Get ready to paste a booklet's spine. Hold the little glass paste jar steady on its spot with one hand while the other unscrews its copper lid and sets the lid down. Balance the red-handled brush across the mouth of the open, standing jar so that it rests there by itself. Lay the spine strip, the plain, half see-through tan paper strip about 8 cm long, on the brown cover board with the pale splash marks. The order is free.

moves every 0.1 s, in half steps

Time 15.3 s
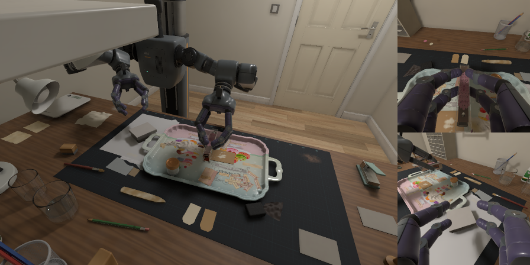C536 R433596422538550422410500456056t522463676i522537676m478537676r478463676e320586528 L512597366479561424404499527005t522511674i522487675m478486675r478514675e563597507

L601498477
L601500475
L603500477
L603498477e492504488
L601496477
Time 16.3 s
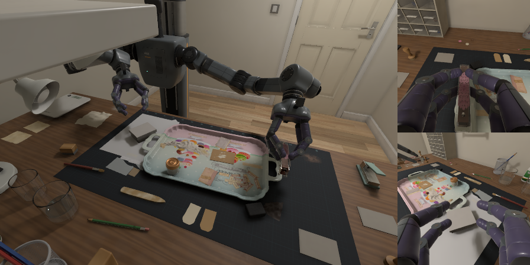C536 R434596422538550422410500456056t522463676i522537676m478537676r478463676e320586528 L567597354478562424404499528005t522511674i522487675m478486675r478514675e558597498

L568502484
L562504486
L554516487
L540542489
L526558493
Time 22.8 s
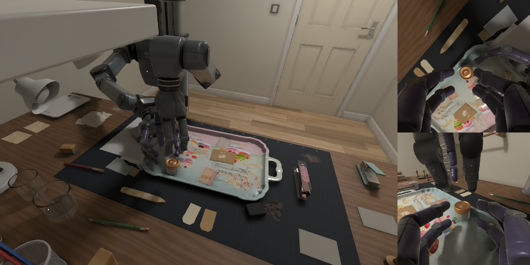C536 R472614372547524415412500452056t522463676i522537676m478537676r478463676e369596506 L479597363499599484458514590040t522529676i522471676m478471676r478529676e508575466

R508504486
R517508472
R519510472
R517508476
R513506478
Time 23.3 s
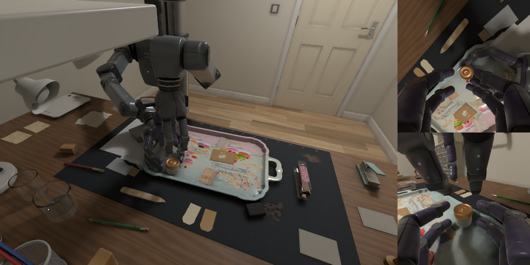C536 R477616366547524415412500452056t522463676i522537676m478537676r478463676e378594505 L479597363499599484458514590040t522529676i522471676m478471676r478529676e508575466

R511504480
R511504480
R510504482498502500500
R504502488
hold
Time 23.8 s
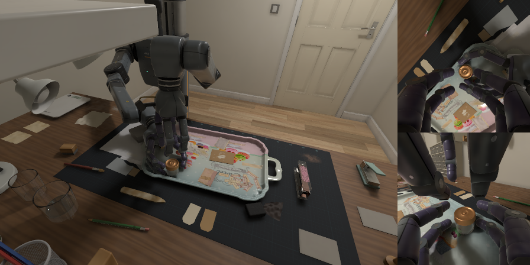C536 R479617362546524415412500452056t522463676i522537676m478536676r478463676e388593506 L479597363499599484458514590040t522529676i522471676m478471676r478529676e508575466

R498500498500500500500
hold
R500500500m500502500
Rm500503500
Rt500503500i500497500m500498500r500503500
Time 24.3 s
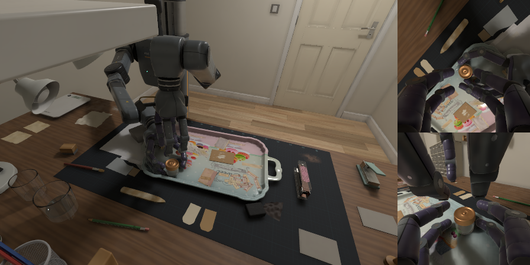C536 R479617362546524415412500453056t522463676i522537676m478536675r478463676e388593506 L479597363499599484458514590040t522529676i522471676m478471676r478529676e508575466

Rt500511501i500488500m500489501r500512500 L500506498504500500500
R500500498t500511500i500488500r500512500 L500512494508502498500
Rt500502499i500497499m500497499r500503499 L498516492510502498500
Rt500510497i500485495m500484495r500516495 L498514494508500500500
R500500500t500520492i500471488m500469487r500532487 L500510498504500500500
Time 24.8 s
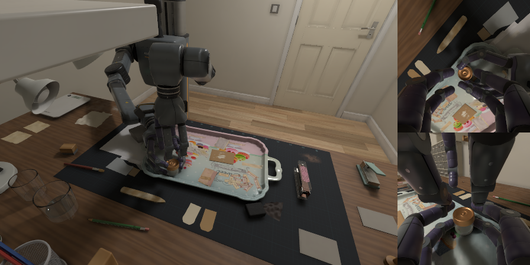C536 R479617362546524415412500452024t522477674i522520673m478528675r478472675e389594506 L478600362499600491459508591040t522529676i522471676m478471676r478529676e502570465

Rt500529488i500461481m500457479r500544479
Rt500519491i500473486
Rt500507497i500489496m500461483r500538483
Rt500501499i500498500m500469488r500530488
Rt500495502i500506503m500478493r500521493
Rt500489504i500515506m500487497r500512497
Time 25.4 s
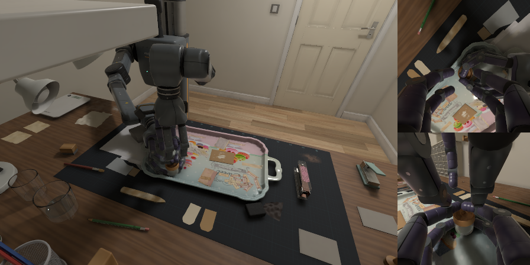C536 R479617361546524415412500452001t522486671i522506668m478528675r478473675e389594506 L479600362499600491459508591040t522529676i522471676m478471676r478529676e502570465

Rt500484505i500522508m500497500r500502500
Rt500493502i500510503m500489497r500510497
Rt500508497i500490495m500476491r500523492
Rt500521491i500471486m500462483r500537484
Rt500522490i500470484m500457479r500542480
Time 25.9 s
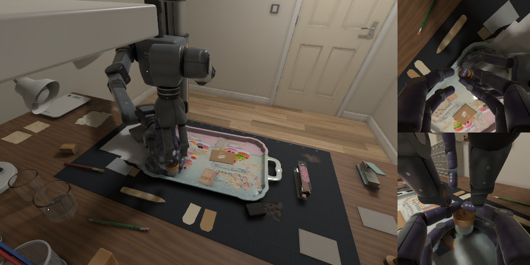C536 R479617361546524415412500452000t522489669i522504666m478528675r478473675e389594506 L479600362499600491459508591040t522529676i522471676m478471676r478529676e502570465

Rt500513495i500483492m500459481r500541481
Rt500504498i500495498m500465485r500534485
Rt500498501i500503502m500473490r500526491
Rt500491503i500510505m500482495r500517495
Rt500486505i500519507m500492498r500507498
Rt500488504i500517506m500494499r500505499
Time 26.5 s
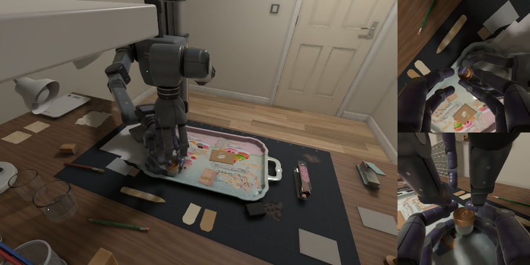C536 R479617361546524415412500452020t522478673i522517673m478529676r478472675e389594506 L479600362499600491459508591040t522529676i522471676m478471676r478529676e502570465

Rt500501500i500500499m500482495r500517495
Rt500516493i500479490m500468487r500531487
Rt500524489i500468483m500457479r500542480
Rt500517492i500476488r500542480
Rt500506497i500490496m500461482r500538483
Rt500500501i500499501m500470488r500530489
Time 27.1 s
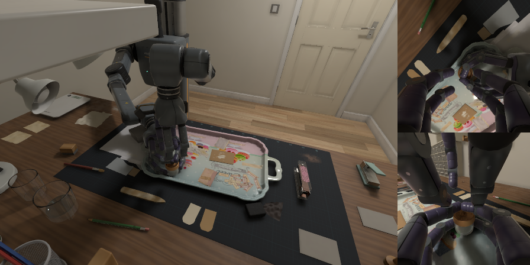C536 R479617361546524415412500452000t522489669i522503666m478528675r478473675e389594506 L479600362499600491459508591040t522529676i522471676m478471676r478529676e502570465

Rt500494502i500507503m500478492r500521493
Rt500489504i500515506m500487496r500512497
Rt500488504i500517506m500491498r500508498
Rt500500501i500501500m500479493r500520493
Rt500515494i500481491m500466486r500533486
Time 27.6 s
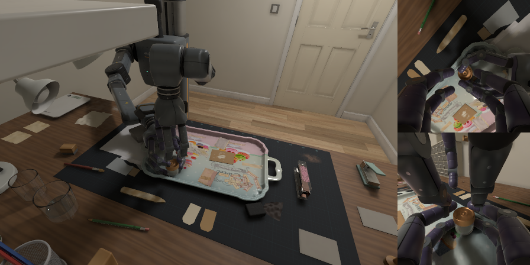C536 R479617361546524415412500452015t522481673i522515671m478528676r478473675e389594506 L479600362499600491459508591040t522529676i522471676m478471676r478529676e502570465

Rt500522490i500471485m500457480r500542480
Rt500515493i500480489m500458480r500541481
Rt500505498i500492497m500463484r500536485
Rt500499500i500501501m500472489r500527490
Rt500493502i500509504m500480493r500519494
Rt500487504i500517506m500490497r500509498
Rt500487505i500518507m500493499r500506499
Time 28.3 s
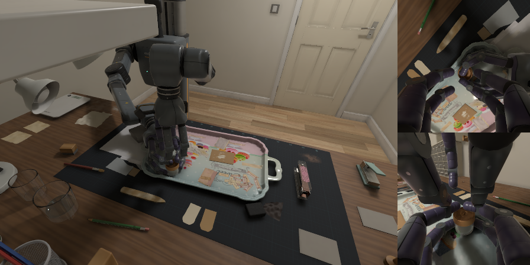C536 R479617361546524415412500452010t522482672i522511670m478529675r478473675e389594506 L479600362499600491459508591040t522529676i522471676m478471676r478529676e502570465

Rt500500501i500501500m500481494r500518494
Rt500516493i500479490m500466486r500533486
Rt500524489i500468483m500457479r500542480
Rt500516492i500478488
Rt500506497i500491496m500462482r500537483
Rt500500501i500500501m500470488r500529489
Rt500494502i500508504m500479493r500520493
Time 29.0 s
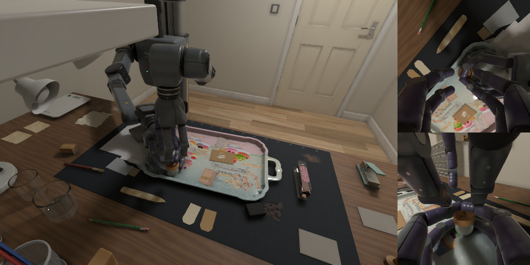C536 R479617361546524415412500452000t522489669i522504667m478528675r478473675e389594506 L479600362499600491459508591040t522529676i522471676m478471676r478529676e502570465

Rt500488504i500516506m500488496r500511497
Rt500488504i500516506m500491498r500508498
Rt500501500i500499500m500479493r500520494
Rt500516494i500479490m500465485r500534486
Rt500522490i500471484m500457479r500542480
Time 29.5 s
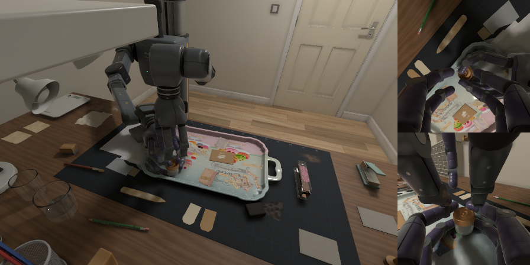C536 R479617361546524415412500452005t522485671i522509669m478528675r478473675e389594506 L479600362499600491459508591040t522529676i522471676m478471676r478529676e502570465

Rt500514493i500480489m500458480
Rt500505498i500492497m500463484r500536484
Rt500499500i500501501m500471489r500528489
Rt500493503i500509504m500480494r500519494
Rt500487504i500517506m500489497r500510497
Rt500488504i500517506m500492498r500507498
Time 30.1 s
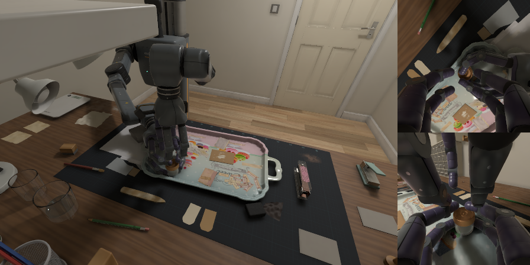C536 R479617361546524415412500452010t522482672i522512670m478529675r478473675e389594506 L479600362499600491459508591040t522529676i522471676m478471676r478529676e502570465

Rt500501500i500499500m500480494r500519494
Rt500516494i500479491m500466486r500534487
Rt500523490i500469484m500457479r500542480
Rt500515493i500479489m500458480r500541481
Rt500505498i500493497m500463484r500535485
Rt500499500i500501501m500472489r500527490
Rt500493503i500509504m500481494r500518494
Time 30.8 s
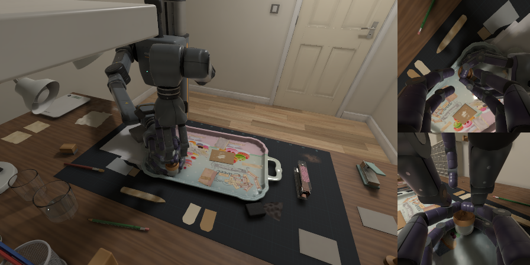C536 R479617361546524415412500452000t522489669i522504667m478528675r478473675e389594506 L479600362499600491459508591040t522529676i522471676m478471676r478529676e502570465

Rt500487505i500517507m500490498r500509498
Rt500485505i500520507m500496499r500503500
Rt500498500i500503501m500484495r500515495
Rt500514495i500482492m500470489r500529489
Rt500525488i500467482m500457479r500542479
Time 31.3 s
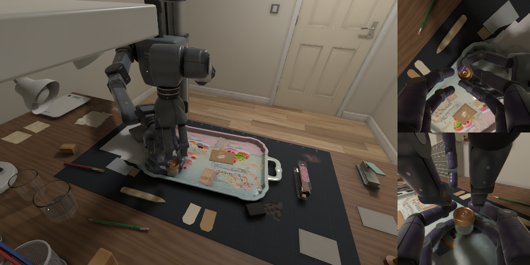C536 R479617361546524415412500452022t522478673i522518673m478529676r478473675e389594506 L479600362499600491459508591040t522529676i522471676m478471676r478529676e502570465

Rt500519491i500474486
Rt500508497i500489495m500460482r500539482
Rt500501500i500498500m500469487r500531488
Rt500495502i500506503m500477492r500522492
Rt500489504i500514506m500486496r500513497
Rt500486504i500520507m500494498r500505499
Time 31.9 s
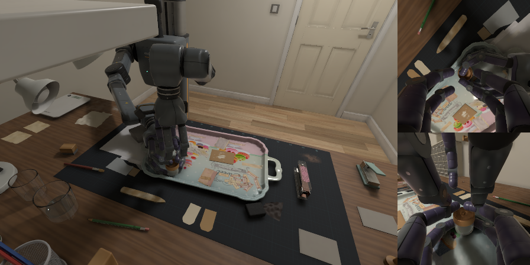C536 R479617361546524415412500452012t522481672i522512671m478528675r478472675e389594506 L479600362499600491459508591040t522529676i522471676m478471676r478529676e502570465

Rt500497501i500505502m500483495r500517495
Rt500512495i500485493m500470488r500530488
Rt500523490i500469484m500457480r500542480
Rt500517492i500476487m500459481r500540481
Rt500501499i500496498m500470488r500529488
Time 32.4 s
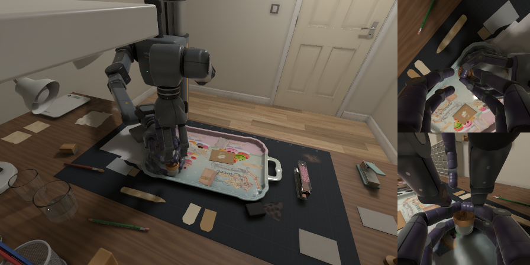C536 R479617361546524415412500452000t522489669i522503666m478528675r478473675e389594506 L479600362499600491459508591040t522529676i522471676m478471676r478529676e502570465

Rt500486505i500517507m500491497r500509497
Rt500477507i500531510m500504501r500495501
Rt500479506m500506501r500494501
Rt500489503r500494501
hold
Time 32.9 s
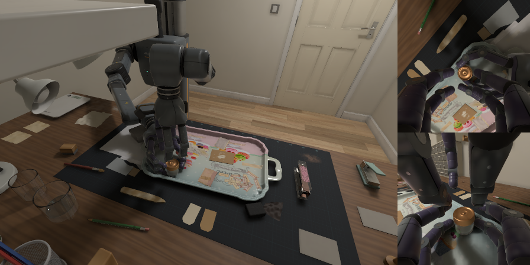C536 R479617361546524415412500452047t522466676i522532676m478532676r478468676e389594506 L479600362499600491459508591040t522529676i522471676m478471676r478529676e502570465

Rt500501500r500499500
Rt500501500
hold
Rt500501500i500499500m500503500
hold
hold
R500498498
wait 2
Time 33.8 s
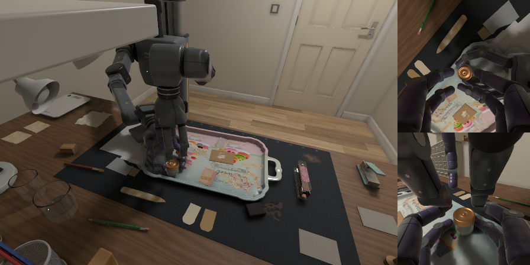C536 R479617361546524415412500453047t522467676i522533676m478532675r478466676e390594506 L479600362499600491459508591040t522529676i522471676m478471676r478529676e502570465

Rt500501500i500499500r500501500
Rt500505500i500495500m500497501r500505500
Rt500505500m500496501
Rt500505500i500495500m500496500r500505500
Rt500505500i500495500m500495500r500505500
Rt500501500i500499500m500498500r500502500
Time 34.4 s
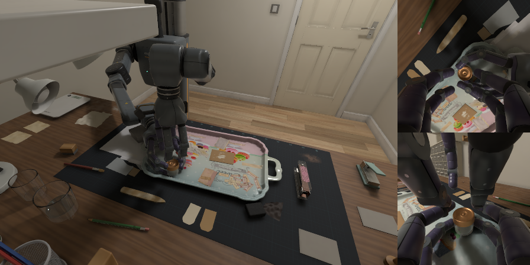C536 R479617361546524415412500452032t522475676i522526676m478529676r478471677e390594506 L479600362499600491459508591040t522529676i522471676m478471676r478529676e502570465

Rt500508497i500488496m500486496r500513496
Rt500517493i500475490m500472489r500527489
Rt500523490i500467485m500462483r500538483
R500500500t500515494i500479490m500464485r500535485
Rt500486506i500519508m500496500r500504500
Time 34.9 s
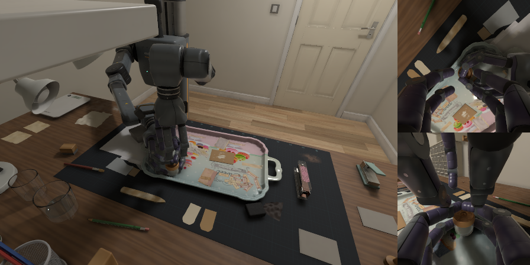C536 R479617361546524415412500452000t522490670i522505668m478527676r478473675e390594506 L479600362499600491459508591040t522529676i522471676m478471676r478529676e502570465

Rm500495501r500505501
Ri500517507m500494500r500506501
Rm500492499r500508499
Rm500491498r500509498
Rm500490498r500510498
Rm500489497
Rm500488497r500511497
Rr500512497
Rm500487496r500513496
Rm500486496r500514496
Rm500485495r500515495
Rm500484495
Rr500516495
Rm500483495r500517495
Rm500482494r500518494
Rm500481494
Rr500519494
Rm500480493r500520493
Rm500479493r500521493
Rm500478493
Rm500478492r500522492
Rm500477492r500523492
Rm500476492
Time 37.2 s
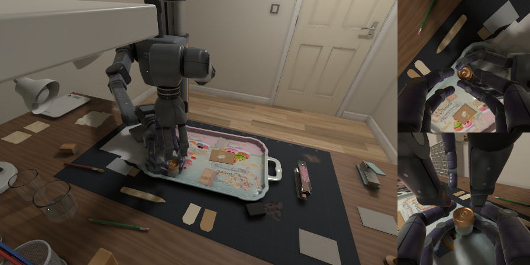C536 R479617361546524415412500452028t522476676i522523676m478528677r478472677e390594506 L479600362499600491459508591040t522529676i522471676m478471676r478529676e502570465

Rm500476491r500524491
Rm500475491r500525491
R500500500m500474491
Rm500474490r500526490
Rm500473490
Rm500472489r500527489
Rr500528489
Rm500471489
Rm500470489r500529489
Rm500470488
Rm500469488r500530488
Rr500531488
Rm500468487
Rr500532487
Rm500467486r500533487
Rm500466486
Rr500534486
Rm500465485
Rm500464485r500535486
Ri500499500m500469487r500530488
Rt500503499i500495499m500484495r500515495
Rt500511496i500484494m500479493r500521493
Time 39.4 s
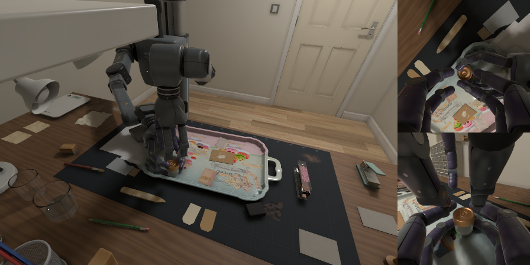C536 R479617361546524415412500452023t522478675i522520675m478528677r478472677e390594506 L479600362499600491459508591040t522529676i522471676m478471676r478529676e502570465

Rt500520492i500472488m500467487r500532487
Rt500520491i500472485m500461482r500539482
Rt500509496i500486493m500465485r500535485
Rt500488505i500517507m500493499r500507499
Rt500487505i500518507m500492499r500508499
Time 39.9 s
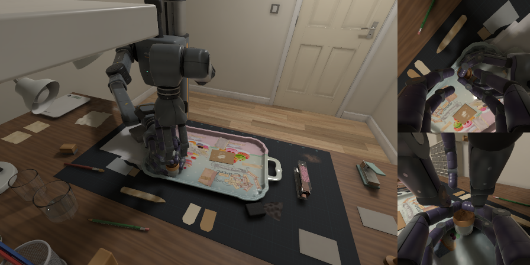C536 R479617361546524415412500452007t522485673i522510672m478528677r478472677e390594506 L479600362499600491459508591040t522529676i522471676m478471676r478529676e502570465

Rt500489504m500491499r500509499
Ri500507502m500489498r500511498
Rt500500501m500487497r500513498
Rm500486496r500514497
Rt500501500m500485496r500515496
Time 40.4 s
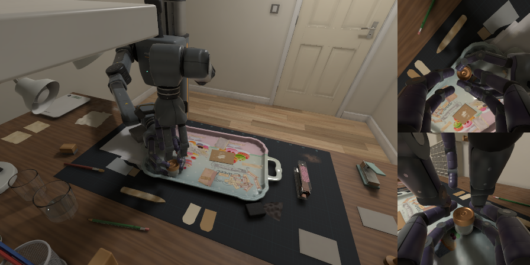C536 R479617361546524415412500452024t522479676i522522676m478528678r478472678e390594506 L479600362499600491459508591040t522529676i522471676m478471676r478529676e502570465

Rm500484496r500516496
Rm500483495r500517495
Rm500481495r500518495
Rm500480494r500519494
Rm500479493r500521493
Rm500478493r500522493
Rm500477492r500523492
Rm500476492r500524492
Rm500475491r500525491
Rm500474491r500526491
Rm500473490r500527490
R500500502m500472489
R498500506m500471489r500529489
R498500508m500470488
R498500508m500469488r500531488
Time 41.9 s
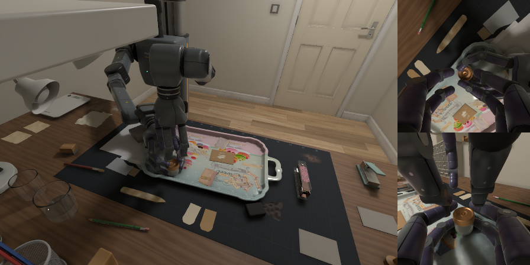C536 R479617362546524415412500452024t522479676i522522676m478527677r478473677e388594506 L479600362499600491459508591040t522529676i522471676m478471676r478529676e502570465

R498500508m500468487r500531487
R498500506r500532487
R498500504m500467486r500533486
Rm500466485r500534485
Rm500465485r500535485
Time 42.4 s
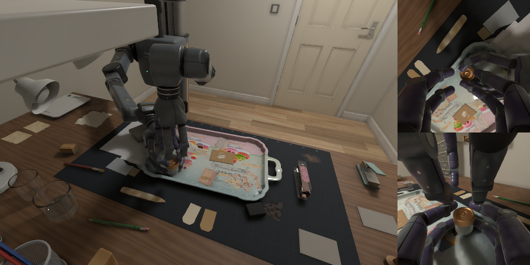C536 R478617363546524415412500452024t522479676i522522676m478527677r478473677e386593505 L479600362499600491459508591040t522529676i522471676m478471676r478529676e502570465

Rm500464484r500536484
Rm500463484
Rt500492500i500507500m500469485r500530485
Rt500487500i500513500m500476487r500524487
Rm500477487r500522488
Rt500494500m500479489r500521489
Rm500480491r500520491
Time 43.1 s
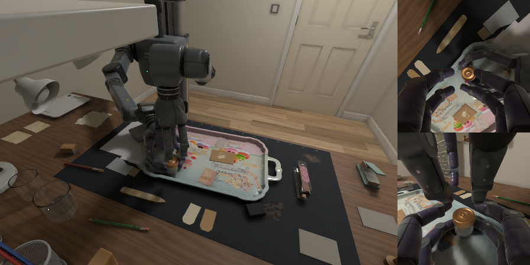C536 R478617363546524415412500452049t522466676i522534676m478528673r478472673e386593505 L479600362499600491459508591040t522529676i522471676m478471676r478529676e502570465

R500498502m500481492r500519493
Rm500482493r500517494
Rm500483494r500516495
Rm500484495r500515496
Rm500485496r500514497
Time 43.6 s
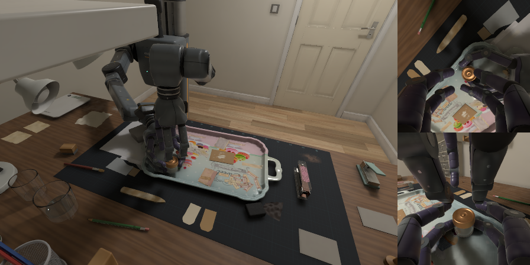C536 R478617363546524415412500452050t522465676i522534676m478528673r478472673e385593505 L479600362499600491459508591040t522529676i522471676m478471676r478529676e502570465

R500496500m500487497r500513497
R500496498m500488498r500512498
R502496496m500489498r500510498
Rm500490499r500509499
R502498498m500491499r500508499
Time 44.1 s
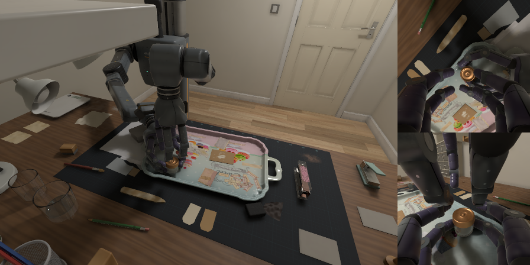C536 R479616363546524415412500452050t522465676i522534676m478528674r478471674e387593505 L479600362499600491459508591040t522529676i522471676m478471676r478529676e502570465

Rm500493499r500507499
Rm500494499r500506499
Rm500495499r500505499
Rm500497499r500504499
Rm500498499r500503499
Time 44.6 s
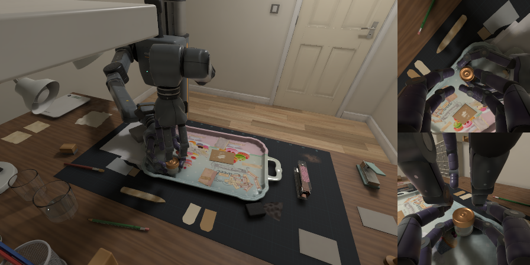C536 R479616362546524415412500452050t522465676i522534676m478529675r478471675e387593506 L479600362499600491459508591040t522529676i522471676m478471676r478529676e502570465

Rm500499499r500502499
R502498502m500499500r500501500
Rm500501500r500500499
Rr500499500
Rm500502500r500498500
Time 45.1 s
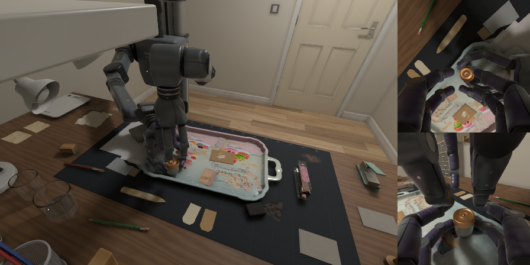C536 R479616363546524415412500452050t522465676i522534676m478531675r478469675e387593505 L479600362499600491459508591040t522529676i522471676m478471676r478529676e502570465

Rm500503500r500497501
Rt500503500i500498500m500498501r500501501
Rt500511500i500489500m500496501r500504501
Rt500511500
Rt500505500i500495500m500499500r500505500
Rt500501499i500499499m500497499r500503499
Rt500508497i500488496m500485495r500514495
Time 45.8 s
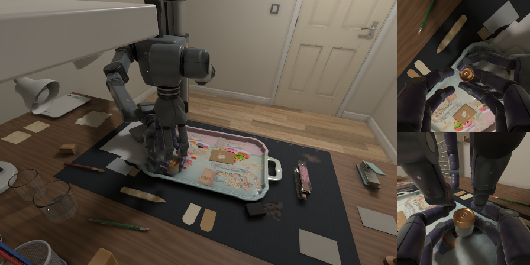C536 R479616363546524415412500452031t522475676i522525676m478530676r478471676e387593505 L479600362499600491459508591040t522529676i522471676m478471676r478529676e502570465

Rt500518494i500475491m500472490r500527490
Rt500525489i500465483m500459482r500540482
Ri500474486m500459481r500540481
Rt500486506i500518508m500495501r500504501
Rt500485506i500519509m500494501r500505501
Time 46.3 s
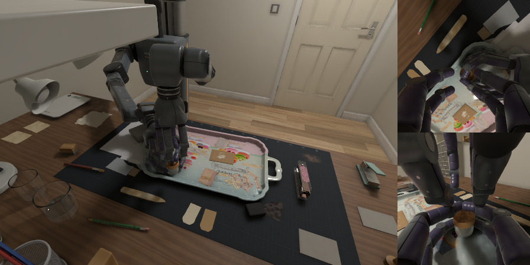C536 R479616363546524415412500452000t522489671i522506669m478528676r478473676e387593505 L479600362499600491459508591040t522529676i522471676m478471676r478529676e502570465

Ri500518507m500493500r500506500
Rm500491499r500508499
Rm500490498r500510498
Ri500501500m500489497r500511498
Ri500499500m500488497r500512497
Ri500499500m500487496r500512497
Rr500513496
Rm500486496r500514496
Rm500485495r500515495
Rm500484495r500516495
Rr500517495
Rm500483494r500518494
Rm500482494r500519494
Rm500481493r500520493
